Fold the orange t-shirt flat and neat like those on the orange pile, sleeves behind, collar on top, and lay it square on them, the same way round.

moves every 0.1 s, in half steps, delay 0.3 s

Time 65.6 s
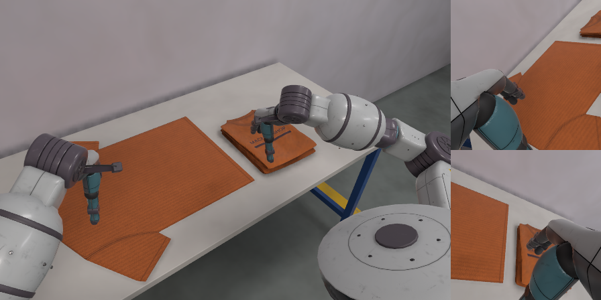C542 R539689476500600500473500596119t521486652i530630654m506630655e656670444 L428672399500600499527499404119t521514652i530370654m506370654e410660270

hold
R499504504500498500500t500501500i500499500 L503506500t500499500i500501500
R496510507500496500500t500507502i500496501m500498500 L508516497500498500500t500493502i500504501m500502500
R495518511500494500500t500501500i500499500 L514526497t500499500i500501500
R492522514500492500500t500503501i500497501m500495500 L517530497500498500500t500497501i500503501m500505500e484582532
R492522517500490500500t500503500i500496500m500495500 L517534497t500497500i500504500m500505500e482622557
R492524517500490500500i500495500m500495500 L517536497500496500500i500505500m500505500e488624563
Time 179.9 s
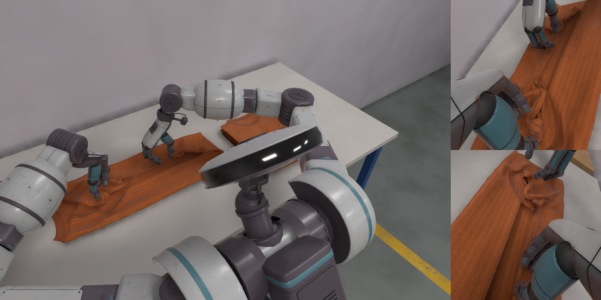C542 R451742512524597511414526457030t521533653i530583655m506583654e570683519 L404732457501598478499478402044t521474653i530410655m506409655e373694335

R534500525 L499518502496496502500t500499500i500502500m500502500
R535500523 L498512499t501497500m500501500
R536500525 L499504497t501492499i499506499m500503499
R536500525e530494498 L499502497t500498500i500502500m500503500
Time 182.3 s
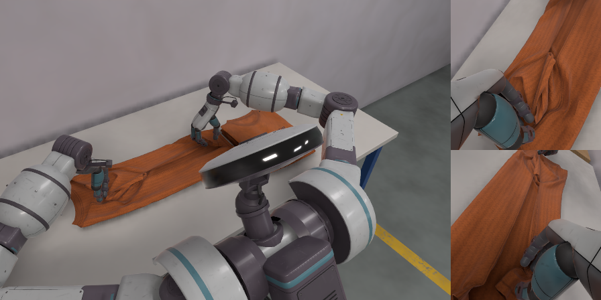C542 R494742542523597511414526457031t521533653i530583655m505584655e607683515 L404738455500597474503474403004t521457653i530431656m506433655e373697336

R500500500501500498500 Lt500495500
R500500500 Lt500493499
Rm500501500 Lt500497499i499499499m500497499
hold
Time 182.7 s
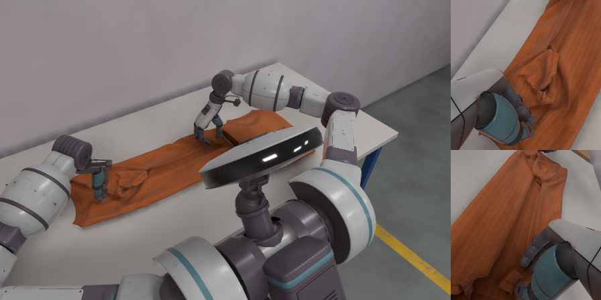C542 R496742543523597511414526457030t521533653i530583655m506582654e609683515 L404738455500597474503474403000t521452654i530437655m506439655e373696336

hold
Rm499501500 Lt501497499
Lt501495499i500499500
hold
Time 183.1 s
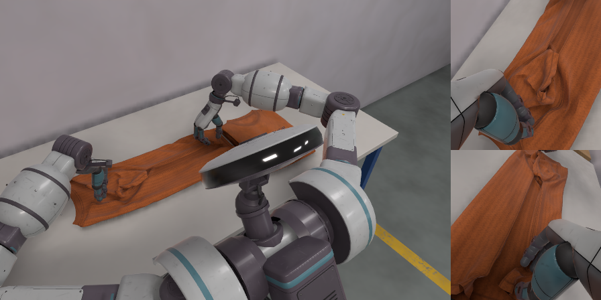C542 R496742543524596512414526457030t521533653i530583655m506583654e609683515 L404738455500597474503474403000t521452654i529438655m506437654e373696336

Rm500501501
Lt501496499i501498500
Li501497500
Lt501497499i501497500
Li500497500
Li500497500
Lt500496499i500497500
Li500498500
Rm501500500 Li500497500
Li500497500
Lt501497499i501497500
Li501497500
Li501497500
Rm499500500 Li500497500
Lt500496499i500497500
Li500497500
Li500497500
Li500497500
Li500497500
Li501497500
Li501497500
Lt501497499i501497500
Li500497500
Li500497500
Rm501500500 Lt500496498i500497499
Li500497499
Li500499499m500501500
Lt501497499
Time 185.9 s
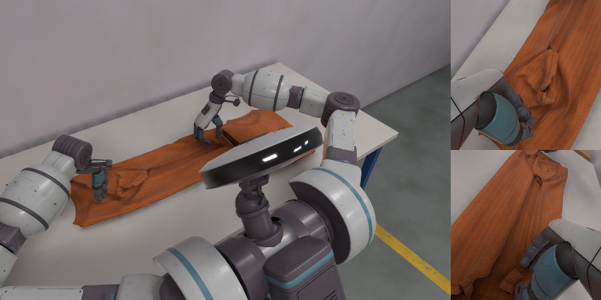C542 R496742543524596512414526457030t521533653i530583655m506583654e609683515 L404738455500597474503474403000t520452654i530438655m506436654e373696336

Rt500499500i500501500m500501500 Li500502500
R498496499499502502500 L502490501500498500500t501500500i500501500m500499500
R498490496499504502500m499502501 L502480501500496500500t500502501i500498500m500496500
R498486496498506503500 L505474503500494500500t500508501i500492500m500492500
R498484496499506504500t500499500i500501500m499502500 L508472503498494499500t500504501i500496500m500496501
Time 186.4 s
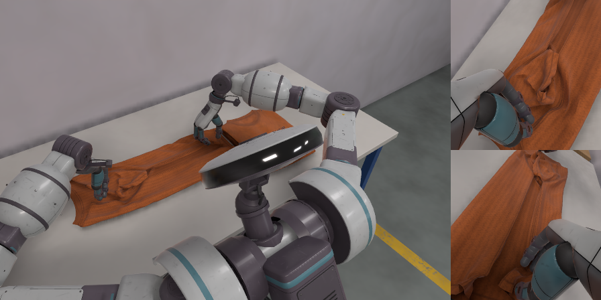C542 R496742543524596512414526457030t521533653i530583655m506583654e609683515 L404738455500597474503474403000t520450652i531434655m506437654e373696336

R498482496498508506500m500501500 L512472508498494499500t500505500i500494500m500495500
R497480493498508506500t500499500 L515472510500492500500i500498500m500498500
R497480493498508506500t500499500i500501500 L517476514500492500500t501505500i500495500m500494500
R500478493498508506500t500499500i500501500m500501500 L520476516500492500500t501501500i499499500m500498500
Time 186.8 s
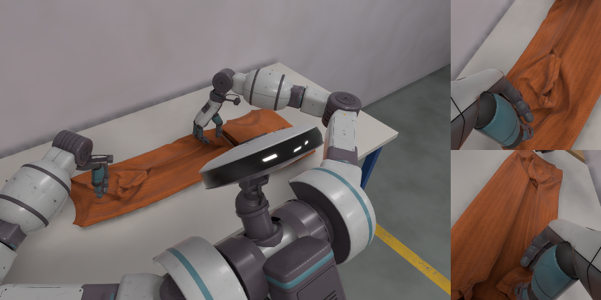C542 R496739542522597510412524460033t521532653i530584655m505585655e610682514 L405733456501597474506474404005t520455653i531429655m506430654e373694337

R503476492497510508500t500499500i500501500 L524482518500492500500t501504500i499496500m500495500
R504476491497510508500t500499500i500501500 L528488519500490500500t500501500i499499500m500498500
R505476489497510508500t500498500i500501500 L528496519500490500500t500505500i500495500m500495500
R505476489497510508500 L527500521500490500500t500502500i500499500m500498500
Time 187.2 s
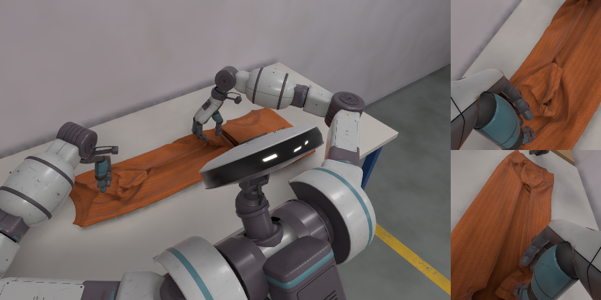C542 R495735541518598508409520465035t521531653i530585655m506586655e612682514 L409728458503597474511474404012t521458653i530426655m506426654e373693342

R508476491498510506500i500501500m500501500 L524508518500492500500t500505500i500496500m500496500e502498523
R509476490498510506500 L524512518500492500500t500502500i500499500m500499500
R512474489497510508500t500499500i500502500m500502500e529488488 L519518515500492500500t500505500i500495500m500496500
R513474487499510509500i500501500 L515522513500492500500t500501500i500498500m500498500
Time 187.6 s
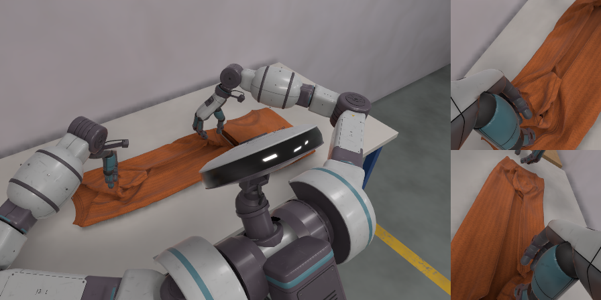C542 R496730539514599505405514471037t521529653i530586655m506587655e617681512 L414727462505597474518474405019t521462653i530422655m506422654e373693348

R515476488499508509500t501498500i500501500 L513526509500494500500t500504500i500495500m500495500
R516478487498508506500 L510528507500494500500t500501500i500499500m500498500
R515480488497508505500i500501500m500501500 L505530503500494500500t500505500i500496500m500496500
R515480488498508506500t500499500 L502528501500494500500t501502500i500499500m500499500
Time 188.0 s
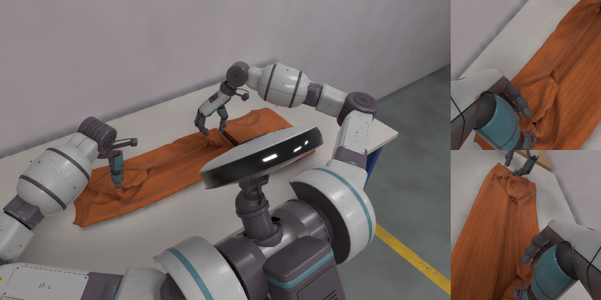C542 R498725536509600503403509478040t521528653i530588655m506588655e623679510 L418730466507596474523474406026t521465653i530419655m506419654e374694352

R515480488498508506500t500499500i500502500 L501516498t501505500i500495500m500496500
R517482490498508506500 L501506498t500501500i500499500m500499500
R516484491497506505500t500498500m500501499 L502502497
R513488495498504503500 Lt500498500i500502500m500502500
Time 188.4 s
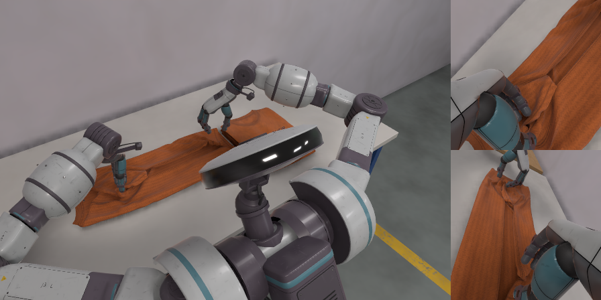C542 R501721534504600502401505484042t522527653i530589655m506589655e629679507 L420736466508596475527473408033t521469653i530416655m506415654e374696353

R508494496t500499500 L501502498t500497500m500501500
Rm500501500 L499502497t501491499i500505499m500502500
L499504497t500498500i500503500m500502500
L499502497t500497500i500504500m500505500
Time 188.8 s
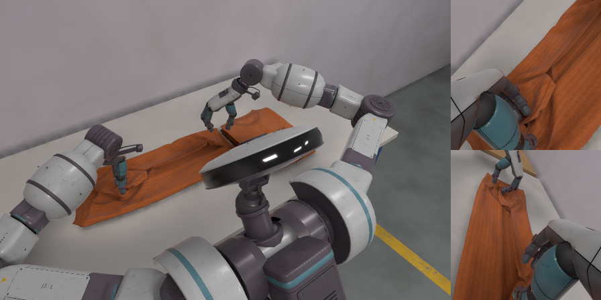C542 R504717532501600500401501488044t521526653i530590655m506590654e634679504 L420737466508596475528474408035t521470653i530415655m506414654e374697353

L501502498t499499500i500503500
L501502498t500498500i500504500m500505500
L502502497t500497500i500504500m500505500
L501502496i500504500m500505500
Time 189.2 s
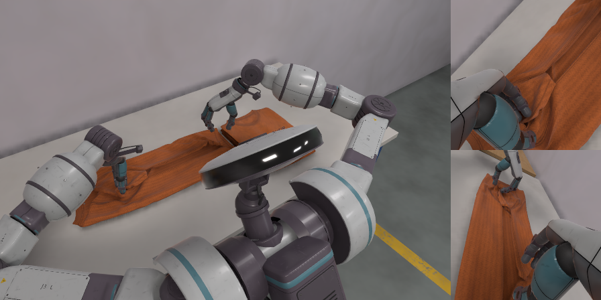C542 R504717532501600500401501488045t521525653i530590655m506591654e634679504 L420737465508596475528474408027t522465653i530418654m506417654e374697352

Lt500497500i500504500m500505500
L501502498t500497500i500504500
Li500504500m500504500
Lt500497500i500505500m500505500
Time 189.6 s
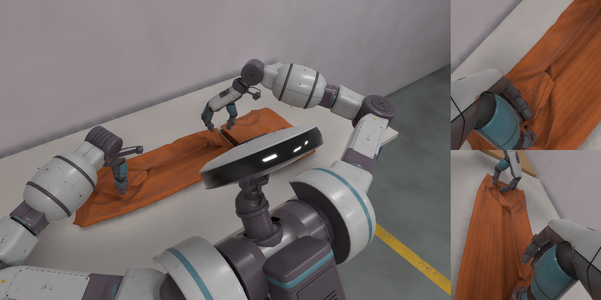C542 R504717532501600500401501488045t521525653i530590655m506591654e634679504 L420738465508596475528474408019t522462653i530423654m506423654e374697352

Lt500497500i500505500m500505500
Lt500497500i500505500m500505500
Lt500497500i500505500m500505500
Lt499497500i500505500m500505500
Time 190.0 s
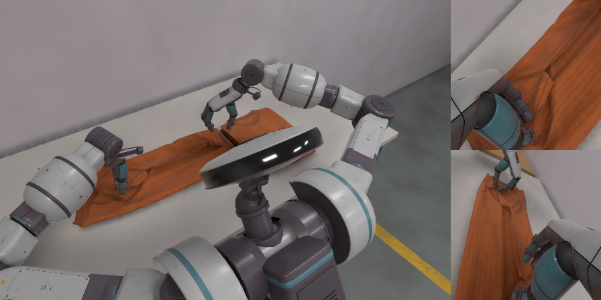C542 R504717532501600500401501488045t521525653i530590655m506591654e634679504 L421738465508596475528474408011t522459653i530428655m506428654e374697352

Lt499497500i500505500m500505500
Lt500496501i500505500m500505500
Lt500496500i500504499
Lt500495500
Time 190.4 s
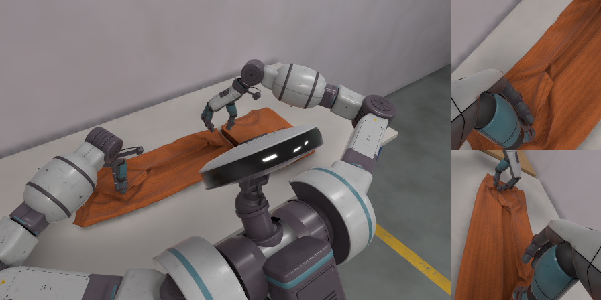C542 R504717532501600500401501488045t521525653i530590655m506591654e634679504 L421738465508596475528474408001t522456653i530434655m506435655e374697352

Lt500493499
hold
Lt500492499
Li500501500m500502499
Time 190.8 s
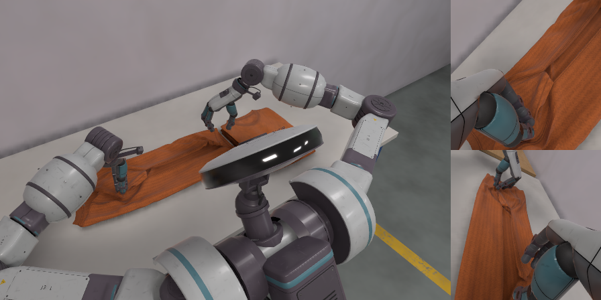C542 R504717532501600500401501488045t521525653i530590655m506591654e634679504 L421738465508596475528474408000t521454654i530440654m506439655e374697352

Lt502484495i500507497m501505497
Lt503475491i499514495m501508496
Lt504470487i499518492m501510494
Lm501510495
hold
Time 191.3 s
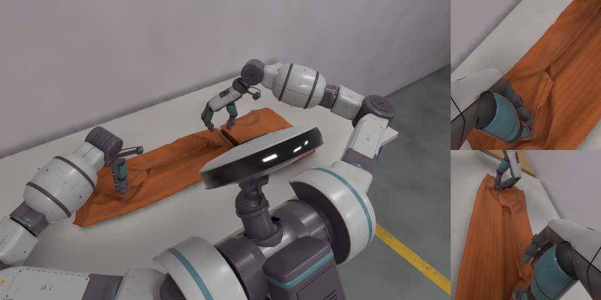C542 R504717532501600500401501488045t521525653i530590655m506591654e634679504 L421738465508596475528474408000t521452655i530440654m506438655e374697352

hold
hold
hold
hold
hold
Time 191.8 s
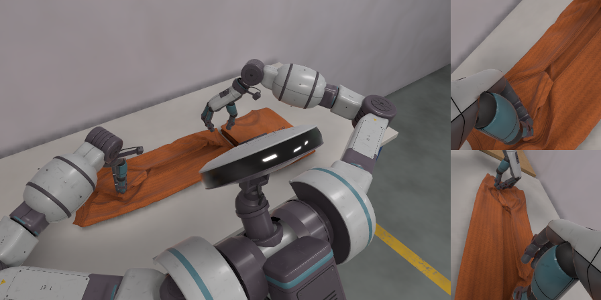C542 R504717532501600500401501488045t521525653i530590655m506591654e634679504 L421738465508596475528474408000t520451654i526439654m506439655e374697352

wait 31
L503502492506500502500
L504502483512500503500
L507502476514500505500
L508500477515500503500
L509504480515500503500e497500457
R499500502 L506504480514500505500
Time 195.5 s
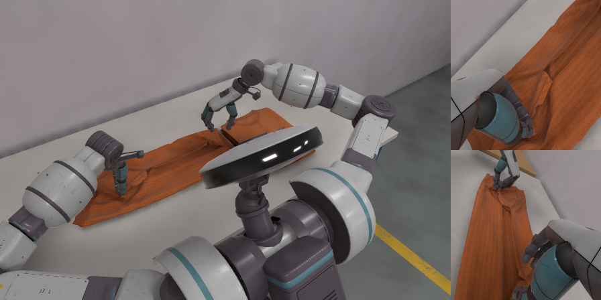C542 R504717532501600500401501488045t521525653i530590655m506591654e634679504 L421738463507597478528478407000t520451654i526439654m506438655e374698349

L507502478514500505500
L508502477514500505500
L507502478514500505500
L506502480514500505500
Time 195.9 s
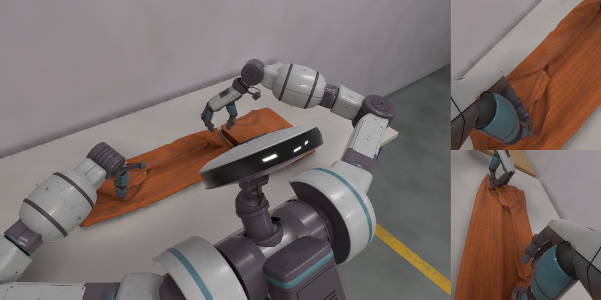C542 R504717532501600500401501488045t521525653i530590655m506591654e634679504 L423739459503599490528489405000t520451654i526439654m506438655e373698340

L505496486t504479492i502513495m500505496
L501490491t503489497i503505498m500501498
L499486494t502500500i502495501m500494499
L499484494501498498500t502498499i502497500m500498499
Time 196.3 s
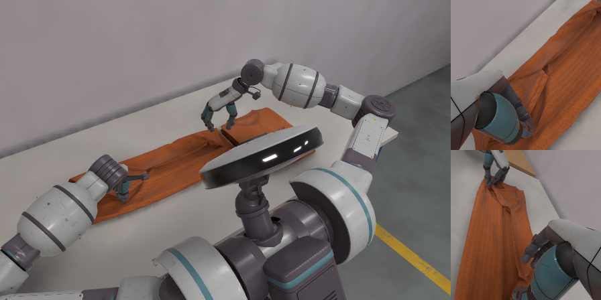C542 R504717532501600500401501488045t521525653i530590655m506591654e634679504 L424739455500600500529500404000t520451654i526439654m506438655e373699332

L496482495t501502500i501491502m500494500
L492480494500498500500t501500500i501499500m500498500
L489482495t501504500i500497499m500496500
L487482494500498500500t500501500i500501499m500499500
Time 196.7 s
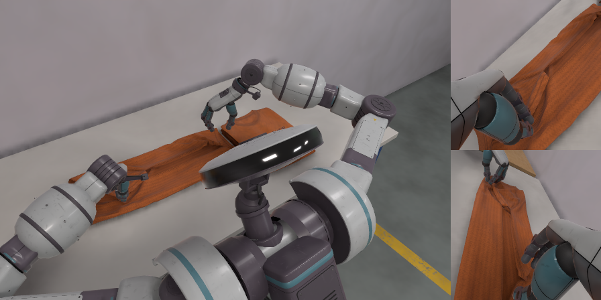C542 R504717532501600500401501488045t521525653i530590655m506591654e634679504 L424736454500600501529501404000t521450653i529434655m506434654e373699330

L484482494500496500500t500505500i500496499m500496500
L482480495t500502500i500498500m500499500
L479482495t500505500i500495500m500496500
L476484496498498499500t500501500i500498500m500499500
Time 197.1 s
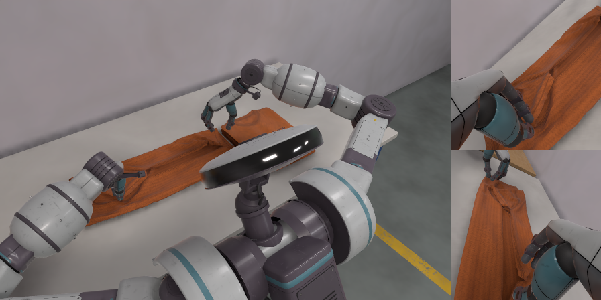C542 R504717532501600500401501488045t521525653i530590655m506591654e634679504 L422733453500600501530500405001t521453653i530432655m506431654e373697328

L472486498500496500500t500504500i500496500m500495500e499484487
L469486499t500501500i500499500m500498500
L468486500500498500500t500505500i500496500m500495500
L467488499498498499500t500501500i500499500m500499500
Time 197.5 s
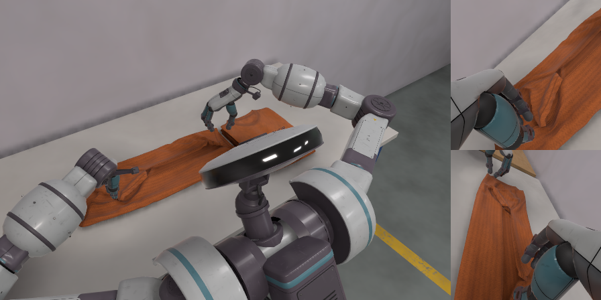C542 R504717532501600500401501488045t521525653i530590655m506591654e634679504 L417729452501600500532500405008t521456653i530428654m506428654e373695326

L464490503500496500500t500505500i500495500m500496500
L462492503t500501500i500498500m500499500
L463494504500496500500t500505500i500495500m500496500
L463496504t500501500i500499500m500499500
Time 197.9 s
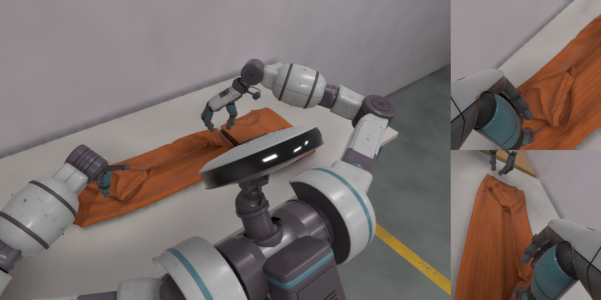C542 R504717532501600500401501488045t521525653i530590655m506591654e634679504 L410726452501600500534500406015t521460653i530425654m506424654e373693323

L465498505t500505500i500496500m500496500
L464500507502498501500t501501500i500499500m500499500
L466502508500496500500t501505500i500496500m500495500
L467502509500496500500t500501500i500499500m500499500
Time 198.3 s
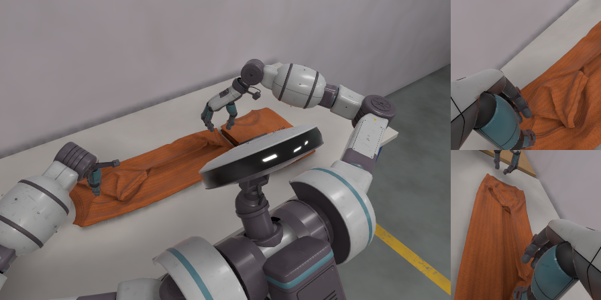C542 R504717532501600500401501488045t521525653i530590655m506591654e634679504 L403725453501600500536500407022t521463653i530421654m506421654e373692322

L469504510t500504500i500496500m500495500
L472506510499498502500t500501500i500499500m500499500
L473508508t500505500i500495500m500495500
L476508510502498501500t500501500i500499500m500499500
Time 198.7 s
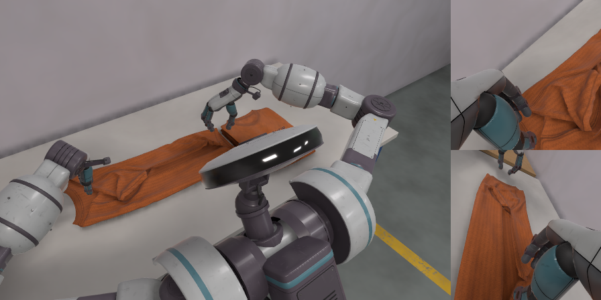C542 R504717532501600500401501488045t521525653i530590655m506591654e634679504 L396725454501600500538500408029t521467653i530418654m506418654e373692321

L478508512502496501500t500504500i500496500m500496500e499496502
L481508511t500501500i500499500m500499500
L483508510500498500500t500505500i500495500m500496500
L486510510t500502500i500499500m500499500
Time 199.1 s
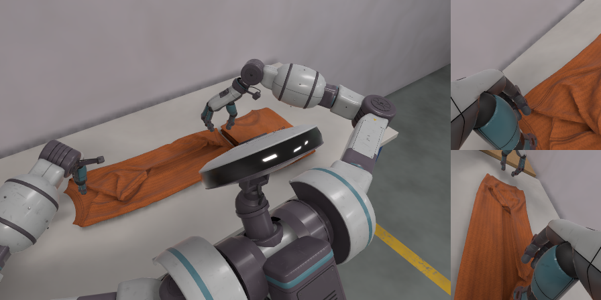C542 R504717532501600500401501488045t521525653i530590655m506591654e634679504 L390727456500600500539500408035t521470653i530414654m506414654e373693322

L487510508500498500500t500505500i500496500m500496500
L490508508t500506500i500494500m500494500
L494506506t500510500i500491500m500491500
Lt500511500i500489500m500489500
